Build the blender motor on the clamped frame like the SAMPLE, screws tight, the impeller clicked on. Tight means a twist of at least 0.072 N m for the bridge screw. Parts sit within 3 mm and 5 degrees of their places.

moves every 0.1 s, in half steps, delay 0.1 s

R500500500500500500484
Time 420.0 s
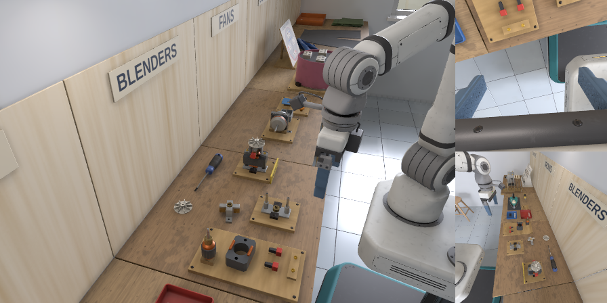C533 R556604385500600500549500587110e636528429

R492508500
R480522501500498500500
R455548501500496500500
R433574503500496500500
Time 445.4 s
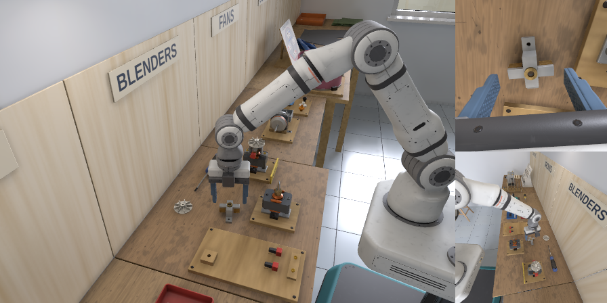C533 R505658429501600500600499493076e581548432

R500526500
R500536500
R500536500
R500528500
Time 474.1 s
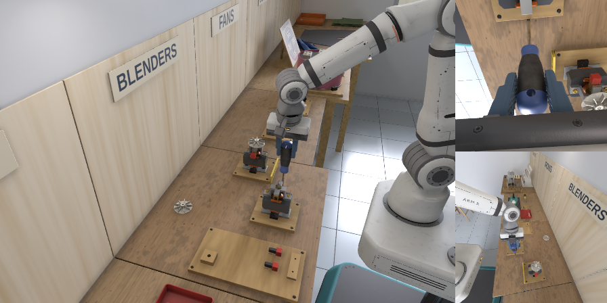C533 R546631448505599514405500532032e624529434

R487504464476500510500
hold
R497506495
hold
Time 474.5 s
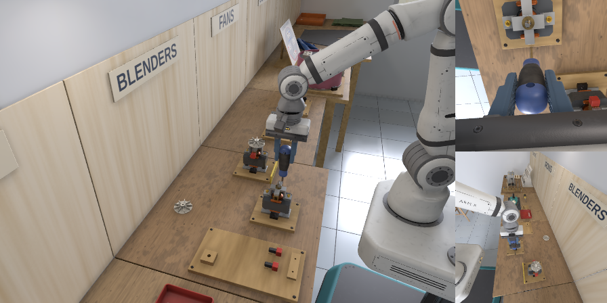C533 R544631442500600501405500532032e625529435

hold
R498490500498500500490
R498470500
R500434500498494500500
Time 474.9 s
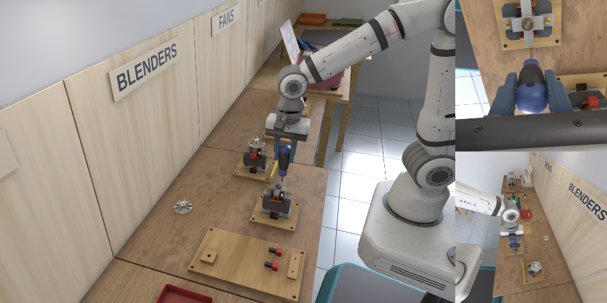C533 R543630442500600500405500532032e625529435

R503406495500484500500
R504402484500456500500
R506414476500428500500
R507436469500410500500
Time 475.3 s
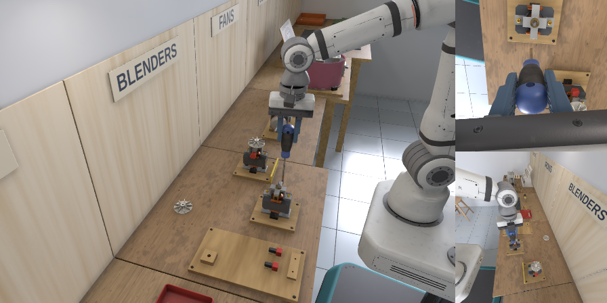C533 R544611439500600500400500510031e633528434

R506456467500402500500
R508474467500398500500
R508482467500398500500
R509486469500400500500
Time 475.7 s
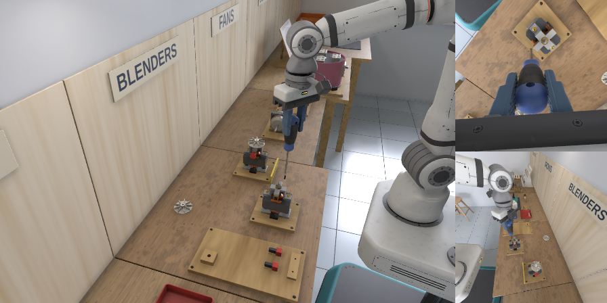C533 R546602433500600500419500441031e637528433

R507490469500404498500
R506498474498420499500
R505506480498440500500
R504516491500466500500
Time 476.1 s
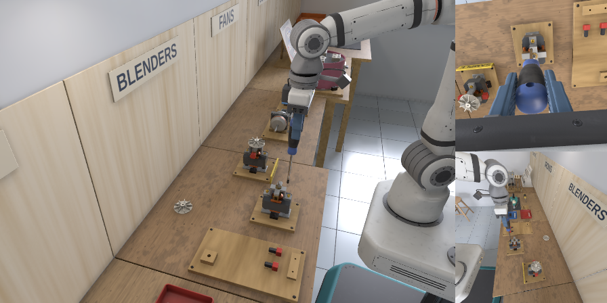C533 R547601426500600500471500404031e638528433

R503520495500486500500
R500514498
hold
hold
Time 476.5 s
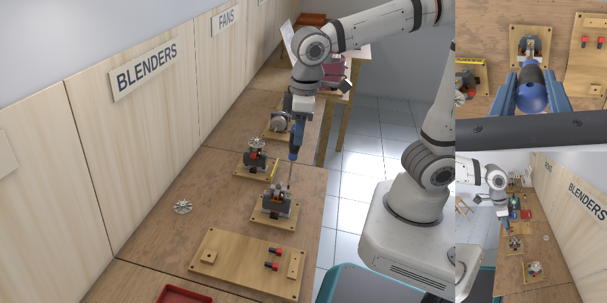C533 R548604425500600500482500402031e638528433

R504510501
R509520502
R506520500
R502518500
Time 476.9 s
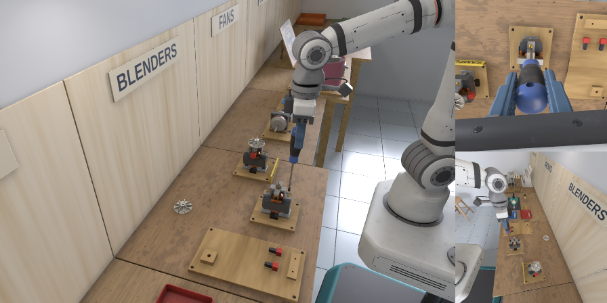C533 R549607426500600500481500402031e639528433

R500516500
R500512500500508500500
R499506496500548500500
R496504493500594500500
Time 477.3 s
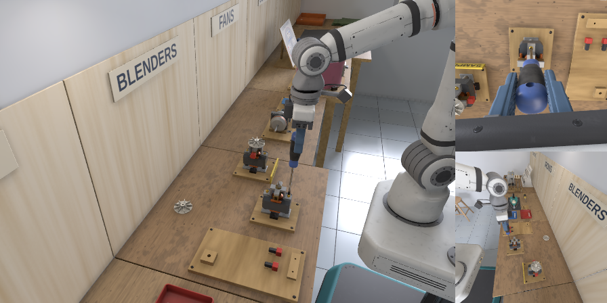C533 R549610426500600500475500403031e638528433

R494502493500616500500
R495502495500618500500
R493502496500618500500
R491502498500620500500
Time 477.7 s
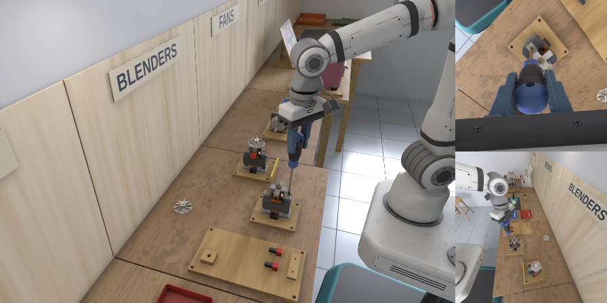C533 R548610424500600500412500453031e637528433

R492502500500620500500
R492502502500620500500
R493502504500620500500
R493502504500620500500
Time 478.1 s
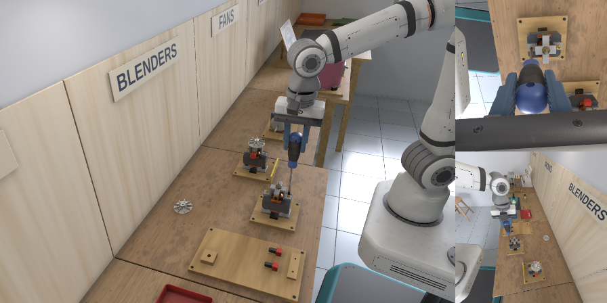C533 R546610424500600500408500539031e635528433

R495502505500620500500
R496502507500620500500
R498502509500620500500
R500502508500620500500
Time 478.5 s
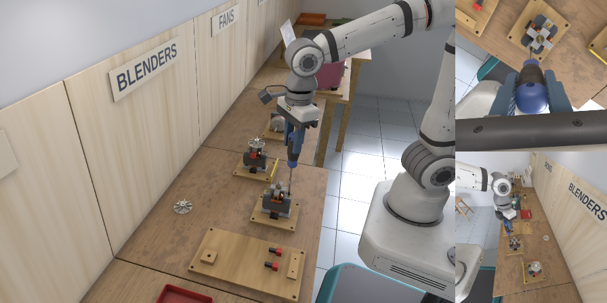C533 R545610426500600500472500596031e634528433

R502502508500620500500
R504502507500620500500
R506502507500620500500
R508502506500620500500
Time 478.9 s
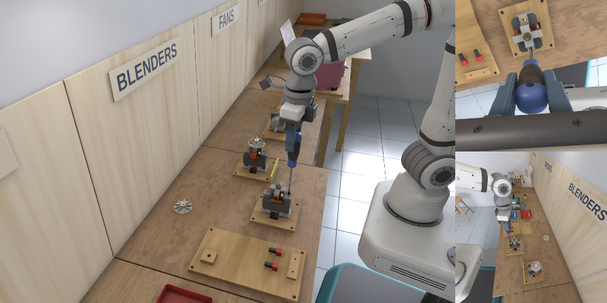C533 R545610427500600500557500582031e634528433

R507502504500620500500
R507502502500620500500
R508502500500620500500
R508502498500620500500
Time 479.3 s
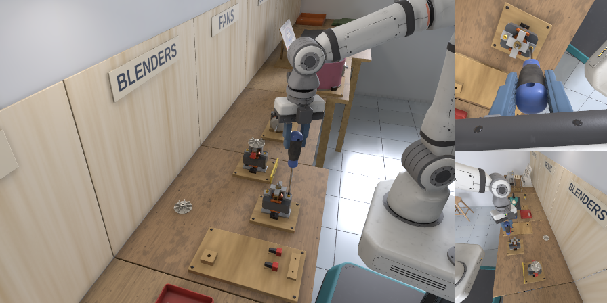C533 R547610428500600500600500508031e636528433

R507502496500620500500
R507502494500620500500
R507502494500618500500
R505502495500610500500
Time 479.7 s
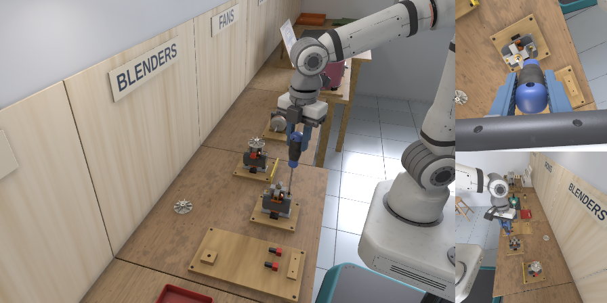C533 R548610427500600500569500428031e637528433

R503502495500570500500
R501502498500528500500
hold
hold
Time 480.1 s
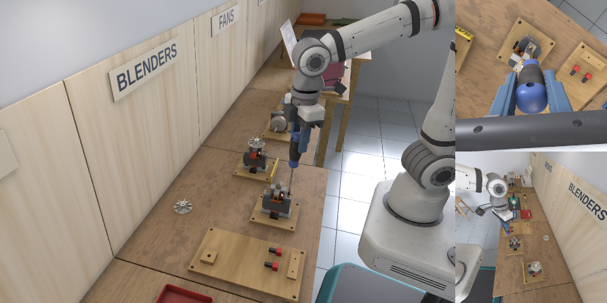C533 R549610427500600500533500405031e638528433

R500498500500492500500
R499496502500480500500
R497494505500442500500
R498496507500404500500
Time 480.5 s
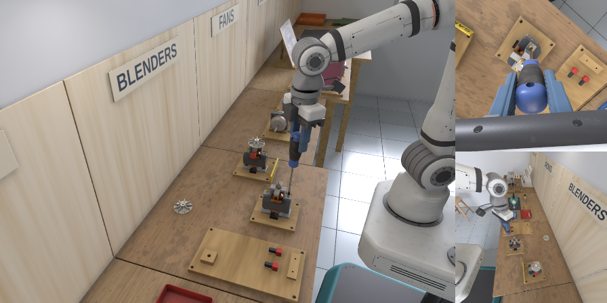C533 R549610427500600500543500410031e638528433

R495500505500386500500
R493500506500382498500
R493500504500382498500
R492498502500382500500
